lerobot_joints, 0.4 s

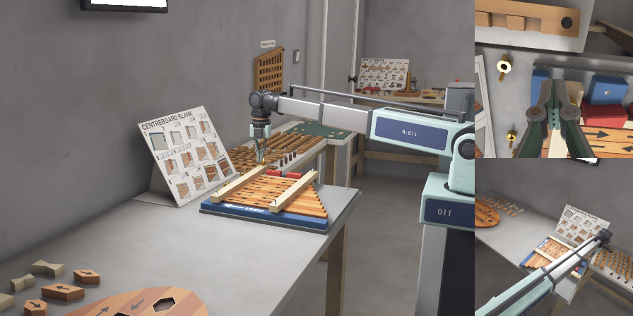R joints 108 93 161 161 0 -93 64, -190 -743 940, 0 0 -100, -14 99 0, 0. Torso joints 634. Base. Camera 1554 -31 1440, -88 -41 -26, -42 91 0
{"j1.pos": 107.9, "j2.pos": 93.3, "j3.pos": 160.9, "j4.pos": 160.9, "j5.pos": 0.0, "j6.pos": -93.2, "j7.pos": 63.9, "grip.pos": 0, "t1.pos": 633.8, "forward.pos": 0.0, "left.pos": 0.0, "turn_left.pos": 0.0}

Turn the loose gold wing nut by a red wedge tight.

{"j1.pos": 108.1, "j2.pos": 93.4, "j3.pos": 138.5, "j4.pos": 138.5, "j5.pos": -0.1, "j6.pos": -93.3, "j7.pos": 63.7, "grip.pos": 0, "t1.pos": 633.8, "forward.pos": -0.1, "left.pos": 0.0, "turn_left.pos": 0.0}
